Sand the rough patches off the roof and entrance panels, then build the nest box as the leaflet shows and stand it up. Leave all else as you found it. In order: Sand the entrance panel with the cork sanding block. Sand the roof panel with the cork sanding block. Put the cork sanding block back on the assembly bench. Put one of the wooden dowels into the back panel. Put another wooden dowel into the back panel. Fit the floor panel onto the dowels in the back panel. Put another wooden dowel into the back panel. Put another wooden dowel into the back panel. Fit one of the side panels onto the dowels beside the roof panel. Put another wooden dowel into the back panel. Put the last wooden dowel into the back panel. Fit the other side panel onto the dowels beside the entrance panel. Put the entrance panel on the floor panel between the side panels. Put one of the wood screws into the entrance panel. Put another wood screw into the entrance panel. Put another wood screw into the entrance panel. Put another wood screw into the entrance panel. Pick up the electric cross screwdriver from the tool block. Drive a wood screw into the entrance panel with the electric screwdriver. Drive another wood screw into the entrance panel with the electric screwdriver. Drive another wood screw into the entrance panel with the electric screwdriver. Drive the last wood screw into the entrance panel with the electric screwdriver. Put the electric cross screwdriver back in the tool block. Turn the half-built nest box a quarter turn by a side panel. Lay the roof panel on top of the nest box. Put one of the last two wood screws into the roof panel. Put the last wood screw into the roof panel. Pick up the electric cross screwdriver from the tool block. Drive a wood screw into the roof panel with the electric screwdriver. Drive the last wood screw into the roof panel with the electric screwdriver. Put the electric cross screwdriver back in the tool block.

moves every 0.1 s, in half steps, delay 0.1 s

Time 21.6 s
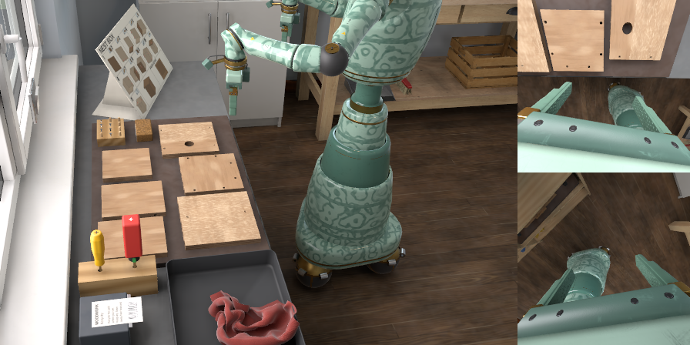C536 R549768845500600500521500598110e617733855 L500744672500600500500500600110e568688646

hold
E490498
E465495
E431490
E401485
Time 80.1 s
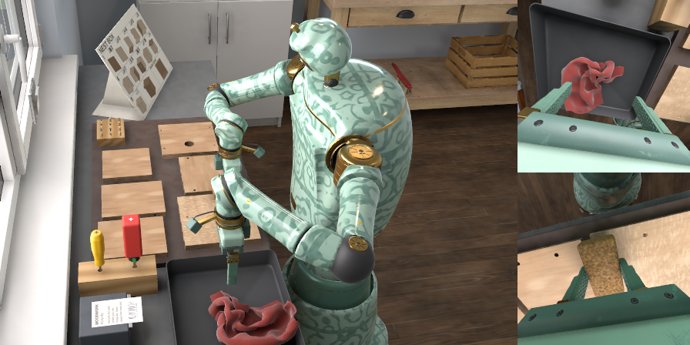C536 R502786614501600496522496403054e488749685 L503754508500600500480500598110e565708471

R504522489e522532503
R500518502e513518507
Re509512506
hold
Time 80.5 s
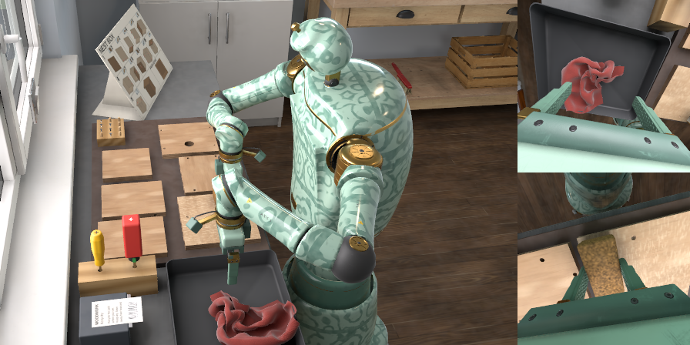C536 R503787612502600494522494403054e490751684 L504754508500600500480500598110e565709471

hold
R511512457
R521514412e495518407
R529512383e502522384
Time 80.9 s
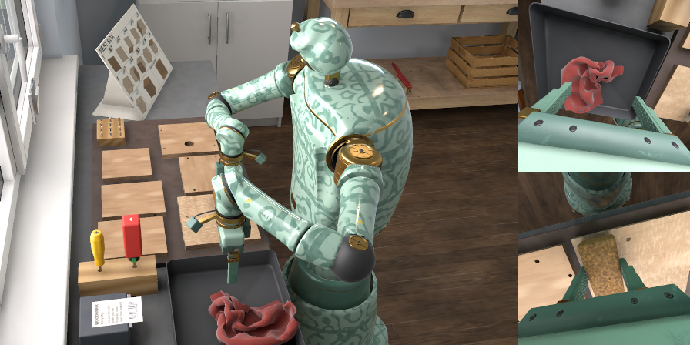C536 R504787607501600494522494403054e489751681 L504754509500600500480500598110e565708471

R531512382e514520384
R533512384e523518390
R533512386e533516393
R531512384e541516396
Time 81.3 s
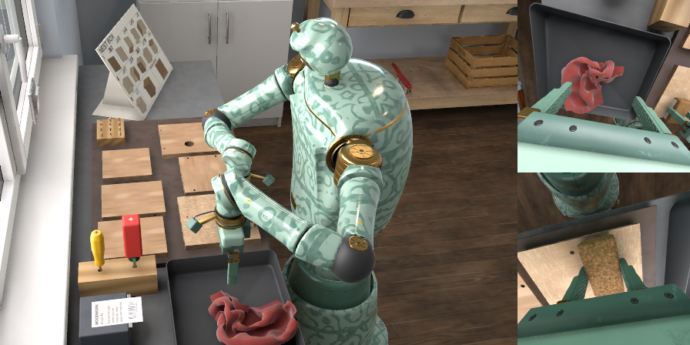C536 R509787583501600495522495403054e488751655 L504754509500600500480500598110e565708471

R530510390e545514405
R520498427e531504439
R508488471497500497500e509496477
R498486520504500499500e486484507
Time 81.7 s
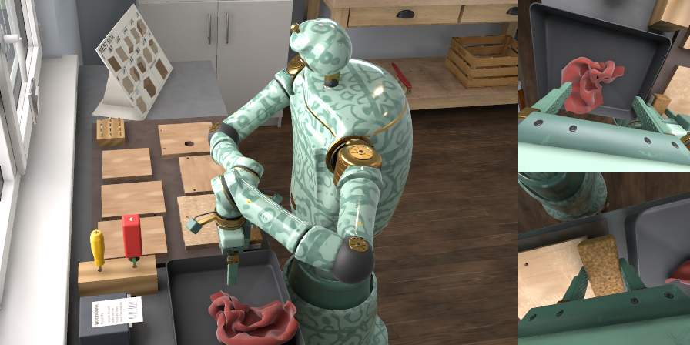C536 R513787564501600494522494403054e494750635 L504754508500600500480500598110e565709471

R489490551514500503500e471472520
R484496564520500504500
R485502560520500504500
R492512539
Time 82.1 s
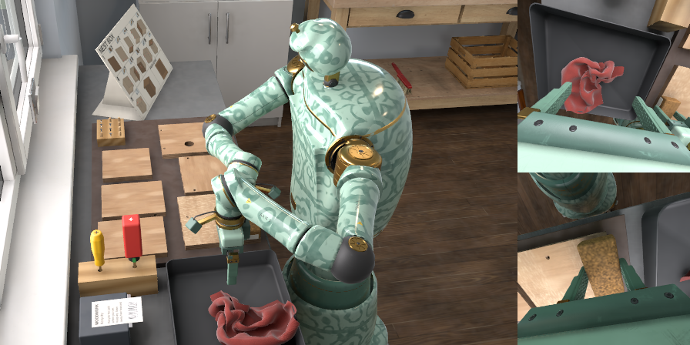C536 R511786574499600503522503403054e490746639 L504754508500600500480500598110e565709471

R495522522506500501500
R490518545
R477512589e480510584
R469512618e479510610
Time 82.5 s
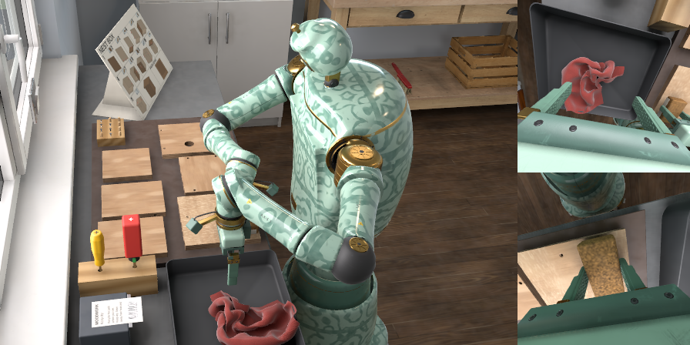C536 R509788585499600505522505403054e486746650 L504754508500600500480500598110e565709471

R470512620e486504614
R473510619e493500617
R473510619e506500618
R473510619
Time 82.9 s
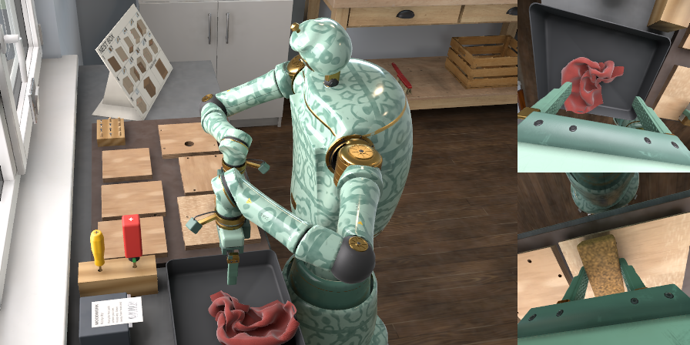C536 R503788609499600504522505403054e485747676 L504754508500600500480500598110e565708471

R474508613
R481498578
R493486533504500501500
R504484482496500499500
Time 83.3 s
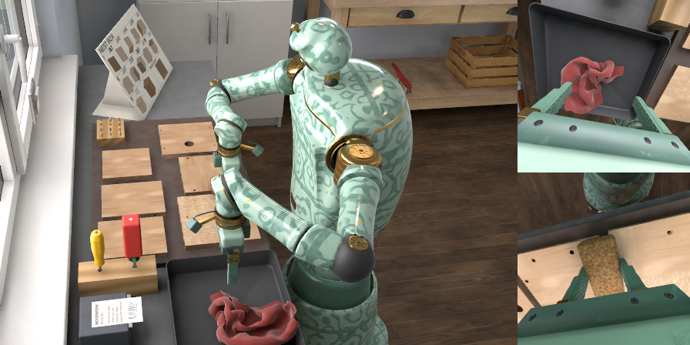C536 R500787625499600506522506403054e488745692 L504754509500600500480500598110e565708471

R513492450486500497500
R515498438482500496500e509538465
R515502440480500496500e515542466
R510512463e518538483
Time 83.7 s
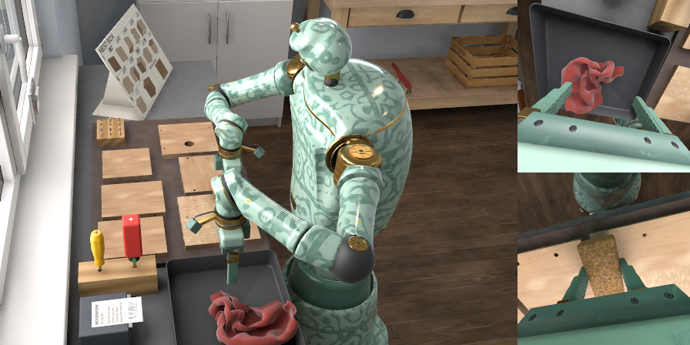C536 R502786614501600496522495403054e489749685 L503754508500600500480500598110e565708471

R503522488494500499500e518530500
R500518502
hold
hold
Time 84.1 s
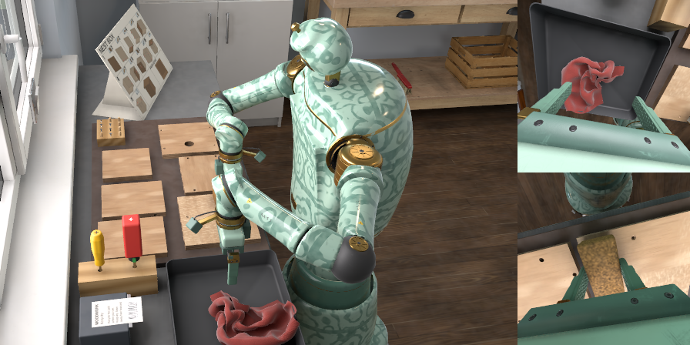C536 R502787612502600494522493403054e490752685 L504754508500600500480500598110e565708471

hold
R511512457
R523512413
R529512383e501518382
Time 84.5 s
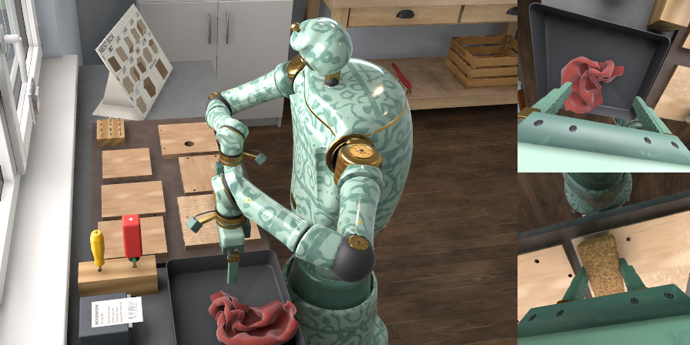C536 R504788604501600495522495403054e488751675 L504754509500600500480500598110e564708471

R532512380e514520384
R531510384e524518387
R533510384e531516392
R531512384e539516394
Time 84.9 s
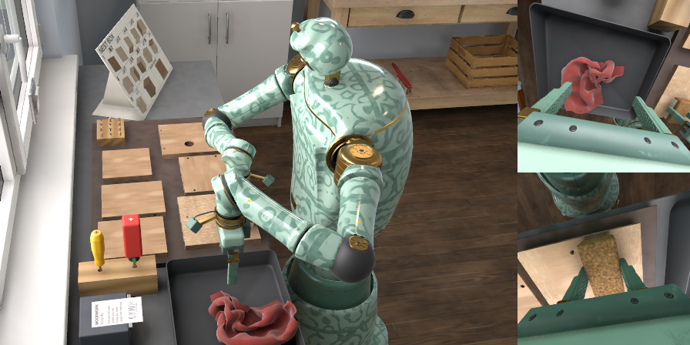C536 R510788580501600495522495403054e489751650 L504754509500600500480500598110e565708471

R529510392e545510403
R520498427e532502437
R506486471497500497500e509494475
R475484513504500499500e484482507
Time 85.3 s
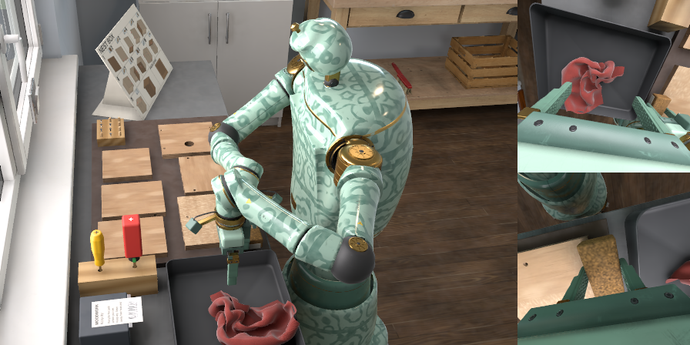C536 R513787564502600494522494403054e494750635 L504754508500600500480500598110e565708471

R447490540514500503500e471472522
R430498550517500506500e469470530
R432502549518500504500e474474527
R459512530512500503500e488494516
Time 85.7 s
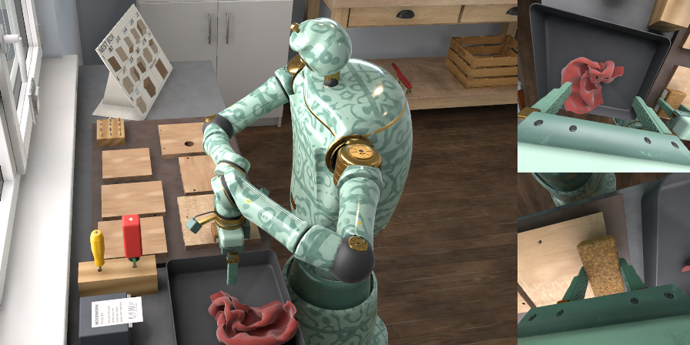C536 R501786573499600504522505403054e489745641 L503754508500600500480500598110e565708471

R484520517e502512511
R488518545e493514541
R479510588e480508584
R471510615e477506606
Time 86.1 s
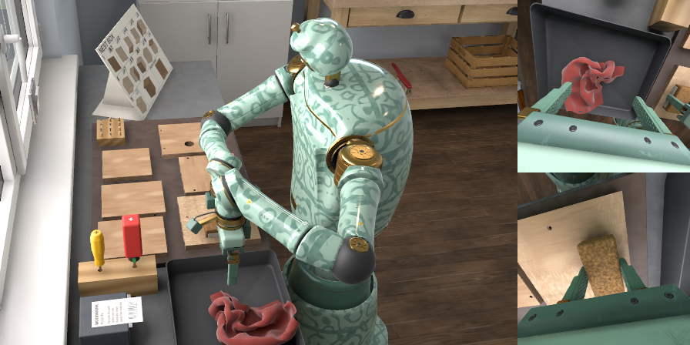C536 R497788583499600505522505403054e487747650 L504754508500600500480500598110e565708471

R470510620e484504611
R473510617e495502611
R473508619506500501500e504500613
R473508619e515500614
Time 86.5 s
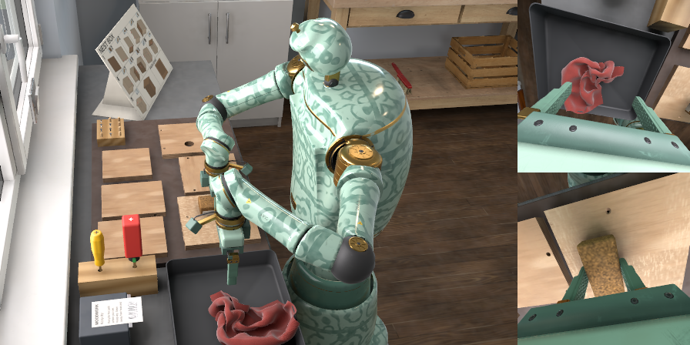C536 R492788604499600505522505403054e485747669 L504754508500600500480500598110e565708471

R474506611e521498605
R484496576
R495484532502500500500
R506484483494500499500
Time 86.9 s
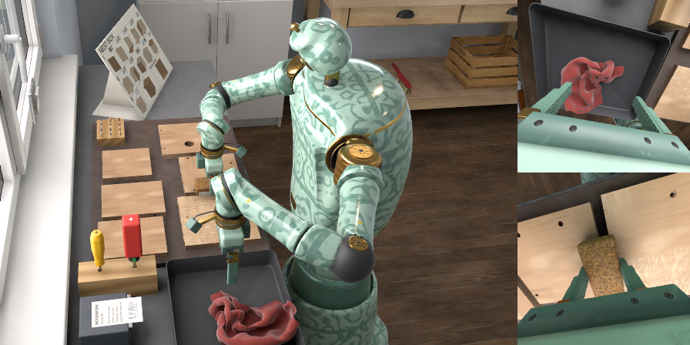C536 R488787623499600506522506403054e488745690 L503754509500600500480500598110e565708471

R513492450486500497500
R516498436482500496500
R515502440482500496500
R510512463488500497500e518536481
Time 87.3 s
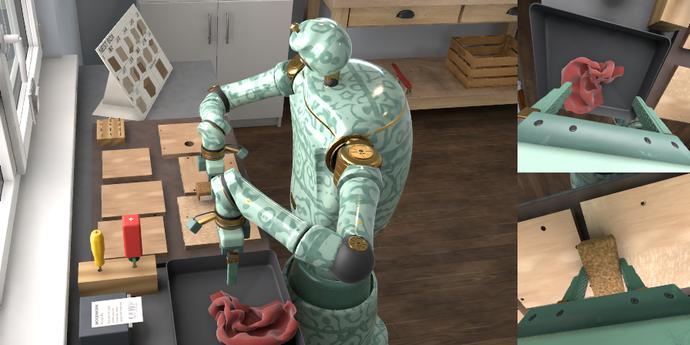C536 R490786611501600496522495403054e488749684 L503754508500600500480500598110e565708471

R504522491e521534496
R502518502
hold
hold
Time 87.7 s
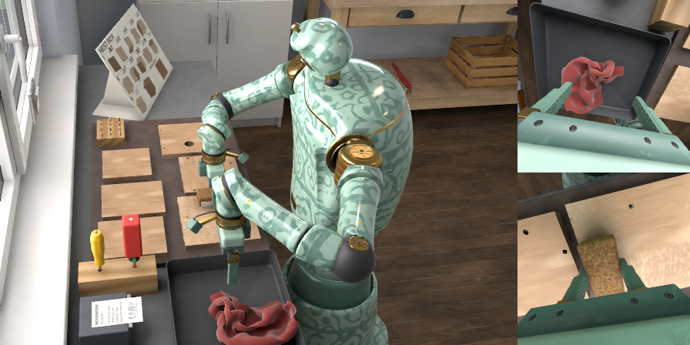C536 R491788610502600494522494403054e490753683 L504754508500600500480500598110e565708471

R511510457
R523510411
R529510382e501516388
R532510380e512518388
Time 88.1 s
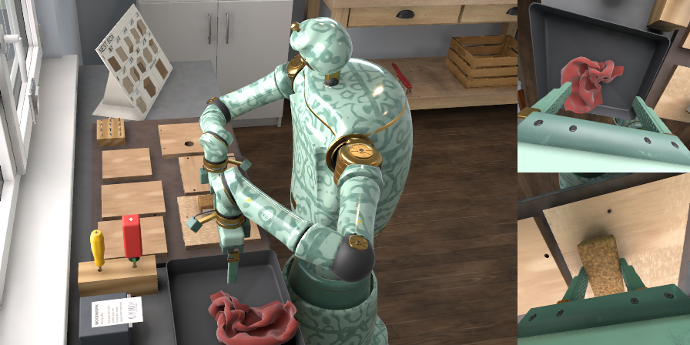C536 R494788595501600495522495403054e488752667 L504754508500600500480500598110e565708471

R531510384e521514390
R531510386e529512394
R531510382e539510394
R530508390e543504403
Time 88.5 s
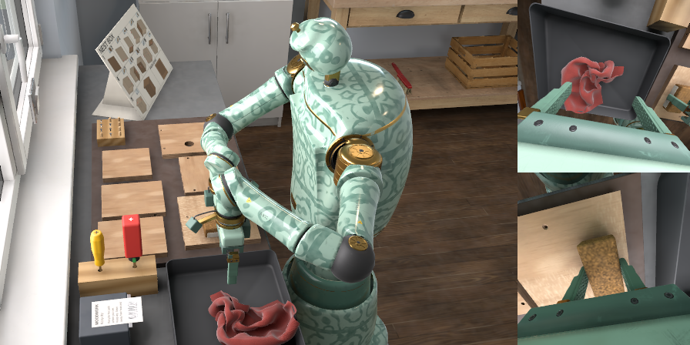C536 R499788571501600495522495403054e491751643 L504754509500600500480500598110e564709471

R522496427
R510486472496500499500
R496484518504500501500
R490490549514500503500
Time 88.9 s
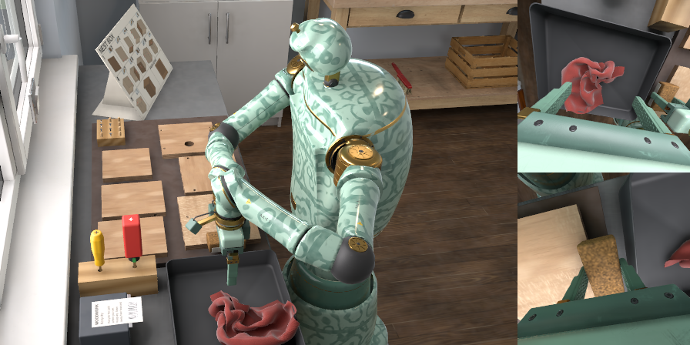C536 R501786563501600495522495403054e493749636 L503754508500600500480500598110e565708471

R487498563518500504500
R485502562520500504500
R492512539
R495520522
